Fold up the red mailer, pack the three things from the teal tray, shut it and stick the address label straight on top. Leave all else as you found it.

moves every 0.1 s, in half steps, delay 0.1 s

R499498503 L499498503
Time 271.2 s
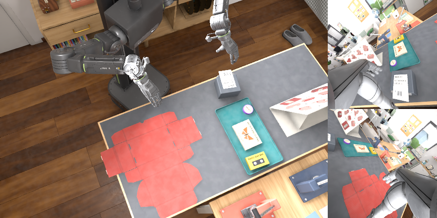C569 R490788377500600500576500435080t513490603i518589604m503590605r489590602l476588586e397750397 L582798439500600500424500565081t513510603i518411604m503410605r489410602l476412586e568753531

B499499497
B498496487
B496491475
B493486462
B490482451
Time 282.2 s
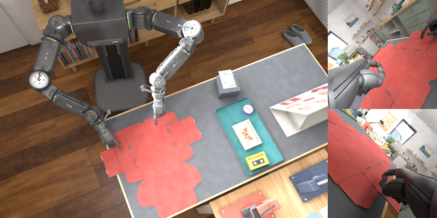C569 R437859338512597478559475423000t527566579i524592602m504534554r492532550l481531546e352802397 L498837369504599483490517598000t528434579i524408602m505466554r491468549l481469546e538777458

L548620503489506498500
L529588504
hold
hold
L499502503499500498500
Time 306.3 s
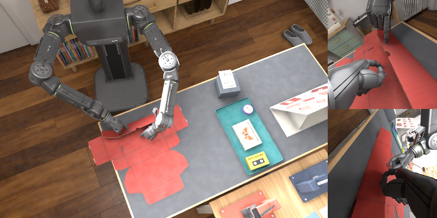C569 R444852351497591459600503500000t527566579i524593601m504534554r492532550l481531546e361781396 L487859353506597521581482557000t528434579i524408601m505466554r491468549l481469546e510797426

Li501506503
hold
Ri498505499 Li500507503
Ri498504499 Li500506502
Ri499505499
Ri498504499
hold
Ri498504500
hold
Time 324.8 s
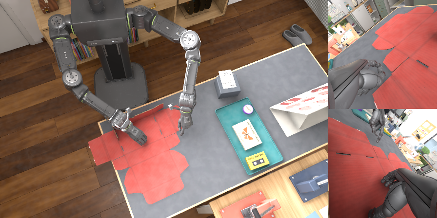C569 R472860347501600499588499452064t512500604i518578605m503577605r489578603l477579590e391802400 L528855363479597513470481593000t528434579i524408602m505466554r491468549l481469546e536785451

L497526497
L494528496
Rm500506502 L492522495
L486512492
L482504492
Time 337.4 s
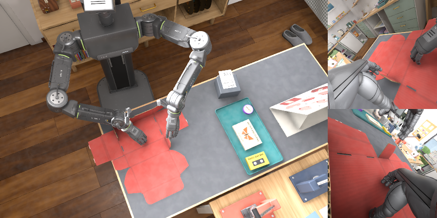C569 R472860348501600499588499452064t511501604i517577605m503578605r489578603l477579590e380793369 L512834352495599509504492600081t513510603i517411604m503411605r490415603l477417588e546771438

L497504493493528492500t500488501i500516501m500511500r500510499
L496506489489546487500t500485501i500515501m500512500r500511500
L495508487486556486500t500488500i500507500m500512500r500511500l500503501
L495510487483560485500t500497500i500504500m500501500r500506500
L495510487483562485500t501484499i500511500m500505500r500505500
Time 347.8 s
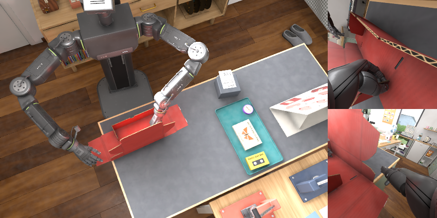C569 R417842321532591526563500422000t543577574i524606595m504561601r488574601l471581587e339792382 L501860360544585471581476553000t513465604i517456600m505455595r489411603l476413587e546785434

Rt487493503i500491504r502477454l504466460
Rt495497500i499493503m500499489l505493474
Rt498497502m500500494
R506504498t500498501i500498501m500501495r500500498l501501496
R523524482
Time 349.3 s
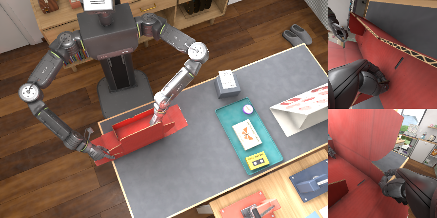C569 R431852325535589530565500424000t528565580i524593602m505534553r492532550l481531546e348796377 L501860360544585471581476553000t513465604i517456600m505455595r489411603l476413587e546785434

R504502561502476499500
R518500553502474499500
R531500546502470499500i501498501
R543500535502470499500
R551498525500470500500
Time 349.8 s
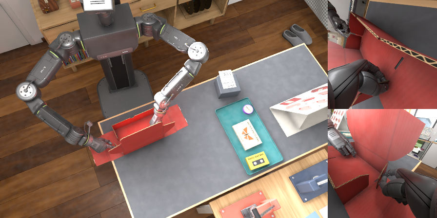C569 R433852336530588536577500436000t528565580i524593602m505534553r492532550l481531546e344797379 L501860360544585471581476553000t513465604i517456600m505455595r489411603l476413587e546785434

R556498513500472500500i501498501
R559496503500476500500i501499500
R555498494500482500500
R553498486500486500500
R545500483i501502499
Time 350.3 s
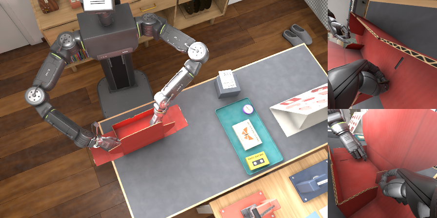C569 R444852338523588541587500450000t528565580i524590603m505534553r492532550l481531546e354800375 L501860360544585471581476553000t513465604i517456600m505455595r489411603l476413587e546785434

R538500481e545500485
Ri501503499
R512500493
hold
Ri500502499
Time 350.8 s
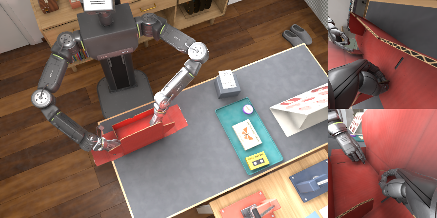C569 R449852336522588542588500453000t528565580i525592602m505534553r492532550l481531546e361800372 L501860360544585471581476553000t513465604i517456600m505455595r489411603l476413587e546785434

R502500499
hold
Ri499502499
hold
Ri499502500
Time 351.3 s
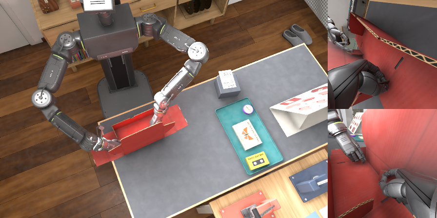C569 R449852336522588541588500452000t528565580i525592602m505534553r492532550l481531546e362800372 L501860360544585471581476553000t513465604i517456600m505455595r489411603l476413587e546785434

Ri499501500
Ri500501500
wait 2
R499500503i499500500
R485494512498504501500i499500500
R471488524497512503500i499500500
R455478533495520504500i501500500
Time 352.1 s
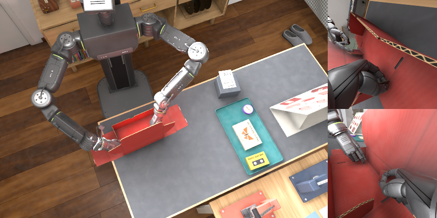C569 R449852336523588541588500452000t528565580i524593602m505534553r492532550l481531546e361800372 L501860360544585471581476553000t513465604i517456600m505455595r489411603l476413587e546785434

R446468532495526504500i501500500
R440458528495530504500
R437450520493532505500
R427458500495532504500
R422470481497530503500e442474538
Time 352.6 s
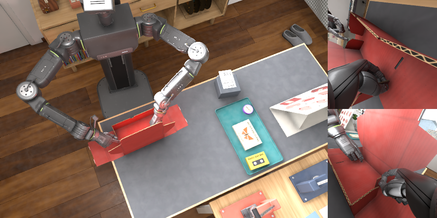C569 R438845341527591533578500437000t528565580i524592602m505534553r492532550l481531546e345792378 L501860360544585471581476553000t513465604i517456600m505455595r489411603l476413587e546785434

R440486478501522502500e460484528
R466494485
hold
hold
hold
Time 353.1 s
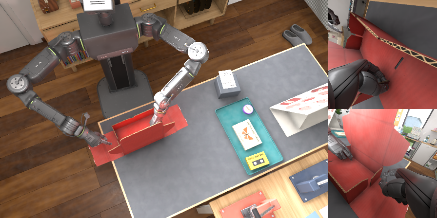C569 R427841339530591528568500426000t528565580i524593602m505534553r492532550l481531546e337788384 L501860360544585471581476553000t513465604i517456600m505455595r489411603l476413587e546785434

hold
L505514502507500502500
L505512502511500502500
L504510500
hold
L504512500
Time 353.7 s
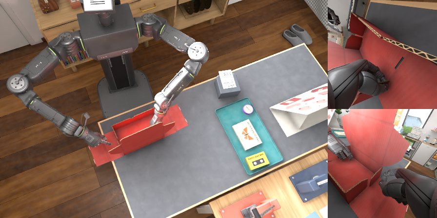C569 R427841338530591528568500426000t528565580i524593602m505534553r492532550l481531546e337788384 L501860360542587474582476552000t513465604i517456600m505454595r489411603l476413587e545784434

hold
hold
L504510500509498501500
L504508500511498502500
hold
hold
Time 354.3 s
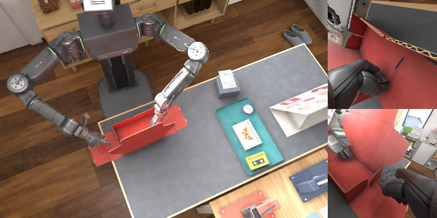C569 R427841339530591528568500426000t528565580i524593602m505534553r492532550l481531546e337788384 L501860360541588476582476552000t513465604i518455600m505454595r489410603l476413587e545784434

Lr502499499
Lr502499498
Lr503499498
L504510500504500500500r504499499
Lr505499500
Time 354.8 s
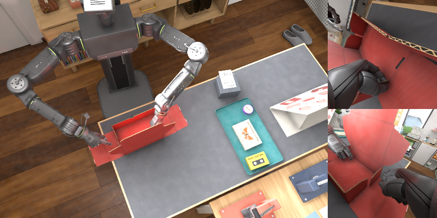C569 R427841338530591528568500427000t528565580i524593602m505534553r492532550l481531546e337788384 L501860360541588477582475552000t513465604i518456600m505454594r488410601l476413587e545784433

Lr506500501
hold
hold
R496502500
R463506493
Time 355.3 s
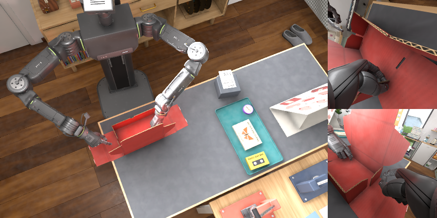C569 R427841339530591528568500427000t528565580i524593602m505534553r492532550l481531546e337788384 L501860360540589478582476552000t513465604i518456600m505454595r489410602l476413587e545784433

R428512485
R401520478503502497500
R395530472509504495500
R404546462519510488500
R416564455528514483500
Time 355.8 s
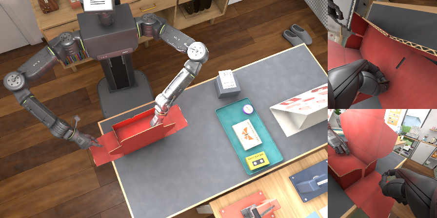C569 R414844336531590529567501426000t528565580i524593602m505534553r492532550l481531546e330791389 L501860360540589478582476552000t513465604i518456600m505454595r490410602l476413587e545784433

R430580452533518481500
R442590456533518479500e527548481
R468590472527514481500
R496582491520510484500
R528562511510506487500
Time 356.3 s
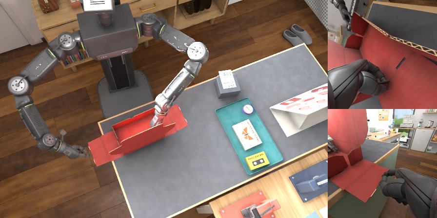C569 R400859327547577543560509420000t528565580i524593602m505534553r492532550l481531546e333800388 L501860360540589478582476552000t513465604i518456600m505454595r490410602l476413587e545784433

R548538524507504491500 Lr500499500
R553502527
R553474527
R556464528 L503510503r500498500
R567466534 Lr501491498
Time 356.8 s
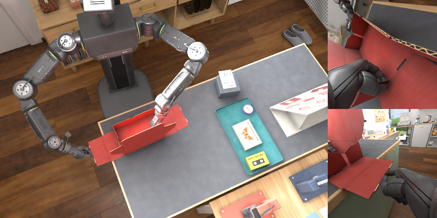C569 R407866330553571546558509419000t527567577i524593602m505534553r492532550l481531546e335805387 L501860360540589477582476552000t514465604i518455600m505455595r489415603l476413587e545784433

R573476538i501499500e507482491 Lr503486496
R575484540t501498503e514486486
R570488537t502498503e519488482
R565486535e519486482 Lm499507494r501497499
R557480532 Lm499506495r501498499
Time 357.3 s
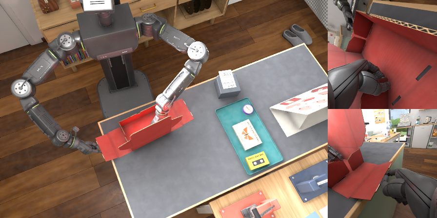C569 R418860335554571545557509418000t526568576i523592602m505534553r492532550l481531546e335801386 L502860360541589478582476552000t520464604i517453601m505461593r489410602l476413587e545783434

R552474529t503495507i502500500 Lm498506494r501501499
R551472527i501500500 Lm498506493r501501499
R540460519t501496505 Lr500502500
R535462519t501497503i499500500 Lm497508492r500502501
R536470520
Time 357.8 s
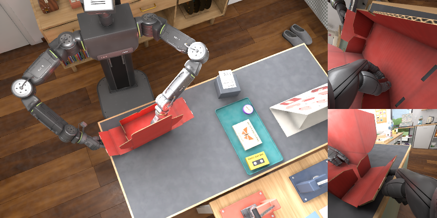C569 R428854340553571546558509419000t528565581i525592602m505534553r492532550l481531546e337797384 L502860360541589479582474551000t521465604i517454601m504463591r490410601l476413586e545783433

R535478519t500499501 Lr499500501
R532486517 Lr499500502
R521492511500498500500t499501499 Lr499502502
Lr499501502
Rt499502498i502500500 Lr498501501
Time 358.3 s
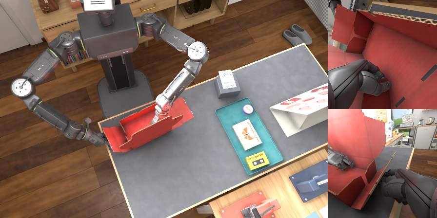C569 R434849344553571546558509419000t528563582i523592602m505534553r492532550l481531546e338794383 L502860360540589478582475551000t521465604i517454601m504463591r490410603l476413586e545783433

Rt499502498 Lr499501500
Rt500502498
Lr502498497
Rt500499501i500500501m500500501 Lr503496497
Rt499487513i498499501m500498510r500498504 Lr503497497
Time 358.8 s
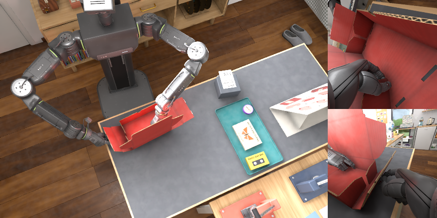C569 R434849344553571546558509419000t528566580i524592602m505534553r492532550l481531546e339794383 L501860360541589479582475551000t521465604i517454601m504463591r489410602l476413586e545783433

Rt495464525i497498502m499508535r500497520l501497511 Lr500501500
R503504503t490440524i497498502m499535548r498521547l500505533 Lr499502502
Rt489442513i497498502m498555539r498553548l497533544
Rt492455499i497498500m499547517r498555530l493560526
Rt494477496i498498501l496548507 Lr499502501
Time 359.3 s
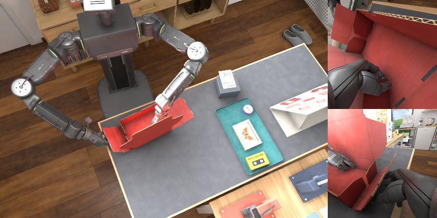C569 R434849344553571545558508419052t519513608i520591603m503563603r490548597l481536580e339794383 L501860360541589479582474551000t521465604i517454601m504463591r490409602l476413586e545783433

Ri498498501m500510499r500516498l497526494 Lr498503501
Ri499498501r500509498l500508497 Lr497504501
Lr498504501
Ri501499501 Lr500501500
R505498502494496500500t500509501i502495501m500495500r500494500l500497501 Lr501498500
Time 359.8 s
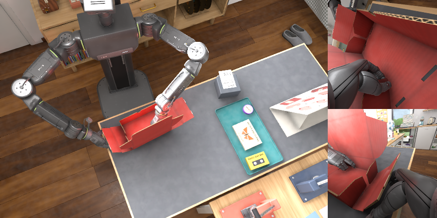C569 R435849344553571546558509419080t513490603i516589604m503590605r489589602l476587586e339794382 L501860360541589479582474551000t521465604i517454601m504463591r488412603l476413587e544783433

R517494504480488499500t500514501i502490501m500489500r500488500l500493504
R529492508468480500500t500513501i501486501m500488500r500488500l500493503e513496491
R536490510461474498500t500505500i501493500m500489500r500495500l500494503e515496490 Lr502497498
R538490511459472499500t500503500i501495500m500495500r500495500l501495502 Lr503495497
R537490512457472499500t500504500i501499500m501500500 Lr504494497
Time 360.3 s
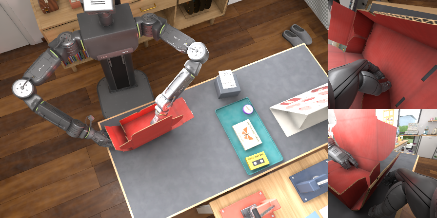C569 R438849344549577540565498424061t513503605i517576605m503577605r490578602l476579590e340793381 L501860360541589479582474551000t521465604i517454601m504463591r489411603l476413586e545783433

R530492510457474499500t500513500i501495501m500499500 Lr502497499
R517492506456474498500t499500500i501499500 Lr499501501
R505492502456472498500i501499500m500498500 Lr497504503
R495492498456472498500
R490492497457472499500t500497500i501501500
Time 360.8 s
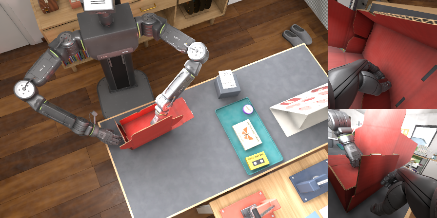C569 R443847345543587523578477442053t512508605i517572605m503574605r490574602l477576591e342794381 L501860360541589479582474551000t521465604i517454601m504463591r490408601l476413586e544783433

R490494495459474499500
R490494497459474499500i501502500
R492494497458474497500
R495494498456472498500i501502500
R497494497457472499500
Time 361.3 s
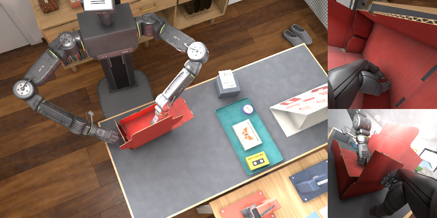C569 R441846344541591504587462468056t512505605i517573605m503574605r490574602l477576591e339799383 L501860360541589479582474551000t521465604i517454601m504463591r488409603l476413586e544783433

R499494498457474499500i501502500
R501494497457474499500
R503496497457474499500e501516502
R506496498457472499500
R510496498459472499500i501502499
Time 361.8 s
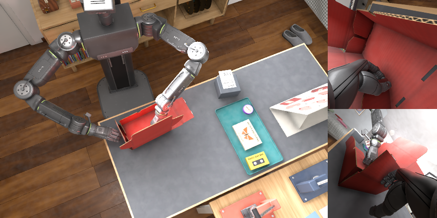C569 R441845342543589484590456497056t512505605i518573606m503574605r490574602l477576591e338803385 L501860360541589479582474551000t521465604i517454601m504463591r488409603l476413586e544783433

R513496499458472497500
R513496499456472498500
R513496499456474498500
R521494505463478499500i500502500
R540494519477486500500
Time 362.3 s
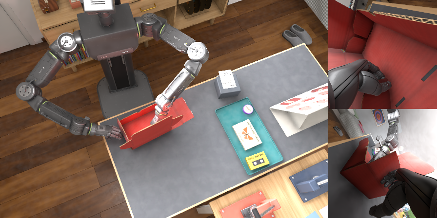C569 R443843341549581467587459528056t512505605i518574605m503574605r490574602l477576591e339808385 L501860360541589479582474551000t521465604i517454601m504463591r488409603l476413586e545783433

R556496530e530492478
R564500538498496501500i500502501e535486474
R569508540505496502500i501509501e542488471
R566522539508496503500i502518502e547494471
R559530535509496507500i502527502 Lr502500498
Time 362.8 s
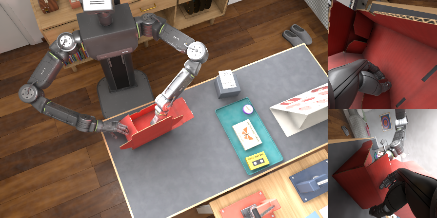C569 R452842346551577462585462538046t512505605i516554603m503573605r490574602l477576591e344807381 L501860360541589479582474551000t521466604i517455601m504464590r488410603l476413586e545783433

R539530517506498510500i503518499 Lr503498497
R517520506504498509500 Lr503498498
R506512500i502502499 Lr500499500
Rt501509500i500496501m500497500r500498500l500497501 Lr499501501
Rt501523498i499485502m500493500 Lr498502502
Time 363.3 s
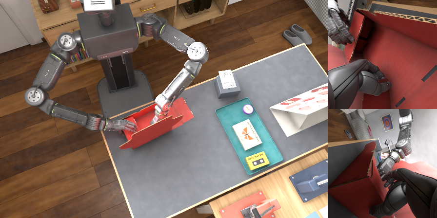C569 R460847350548581467586465538062t512504605i519584605m503574605r490574602l477576591e350806378 L501860360541589479582474551000t521465604i517454601m504463590r491409601l476413586e544783433

Rt503536492i498478501m500490498
Rt503534493m500492499 Lr499502502
Rt503528494i500489499m500494499r500497500l500498500 Lr499503502
Rt502517497i501500499m500499500r500495500l500496500 Lr499503501
R508498505t501511499i501505500m500502501
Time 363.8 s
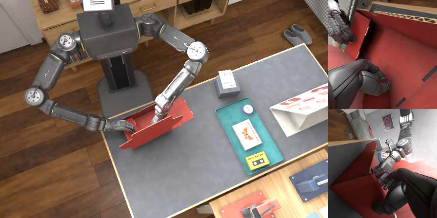C569 R459848349547581466586466538040t512512604i517567606m503564604r490572602l477573592e350806378 L501860360541589479582475551000t521465604i517455601m504464590r489410603l476413586e545783433

Rt501507499i500506500 Lr500503499
Rt500505500i500505500m500503501
Rt500504500i500503500m500503500 Lr501498499
Rt500504500i501503500
Rt500504500
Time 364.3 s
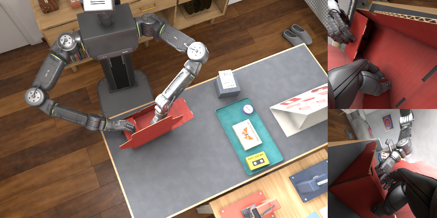C569 R459847350548581467586465538050t512508605i517574605m503567605r490568602l477569592e350806378 L501860360541589479582474551000t521465604i517455601m504463590r489412602l476413586e544783433

Rt500503500
Rm500501500 Lr501498500
R506504500497500508500t501515499i500496500m500498500
R510512498492500518500t502530494i500489500m500494499
R510520498489500528500t504542487i500481499m500490498 Lr500499500
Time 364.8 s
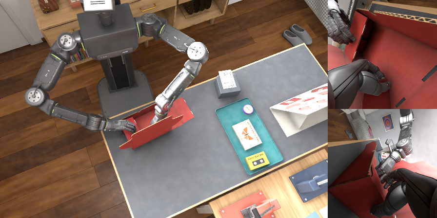C569 R460847350547582466586466538052t512507605i518575605m503568605r490568602l477569592e351805377 L501860360541589479582474551000t521465604i517455601m504463590r489410602l476413586e544783433

R508522499488500535500t505542486i499482498
R511524500489500538500t506541485i499481496m500490498r500497500l500497500e546448476 Lr501497499
R511522502492498540500r500494500l500494500
R513520501495498538500t506535487r500495500 Lr501496498
R511518500500498534500 Lr501495498
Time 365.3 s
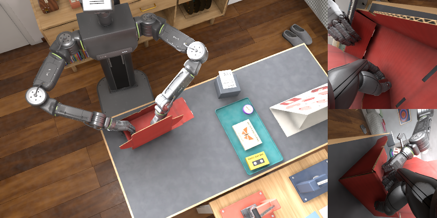C569 R458851348527587459591490539025t510519603i517557604m503555602r490565602l477566592e357796373 L501860360541589479582474551000t521465604i517455601m504464590r489411602l476413586e545783433

R509516501503500529500i500495499
R507512502504500522500 Lr499503502
R507510502506500515500 Lr499507503
R505508502508498510500 Lr499509503
R503508501508498503500 Lr499511503
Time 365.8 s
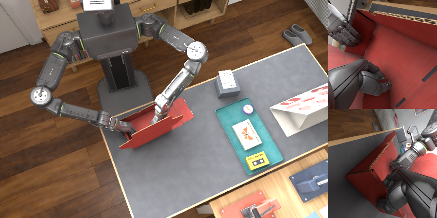C569 R457853348510591460592508539017t509523602i517553603m503553602r490562602l477563592e364791371 L501860360541589479582474551000t521465604i517455601m504464590r489408602l476413586e545783433

R500512500506498498500 Lr501508502
R499514498504500494500 Lr502504500
R502514499
Rt507533485i500487497m501490499r500495500l500495500
Ri500487496r500491500l500492500 Lr500490498
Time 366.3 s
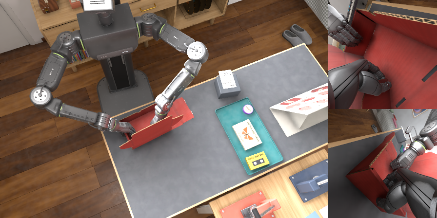C569 R457853347511592463592505540017t509526602i517555603m503556602r490562602l477563592e363792371 L501860360541589479582474551000t521465604i517455601m504463590r489417604l476413586e544783433

Lr500485496
Rt508533484 Lr500484495
R502514499505500496500m500490497 Lr501484493
R499514498509500486500 Lr500498499
R499514498514500475500 Lr500507503
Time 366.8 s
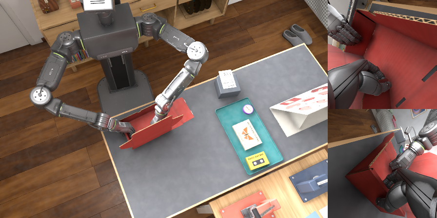C569 R457852347512592463592504540016t510526603i517554603m504555604r490554602l477556592e362793371 L501860360541589479582474551000t521465604i517455601m504463590r490401599l476413586e544783433

R497512497516500470500r500495498
R497512497516500468500
R497512497514500471500
R499510496510500477500 Lr500508502
Lr500511502
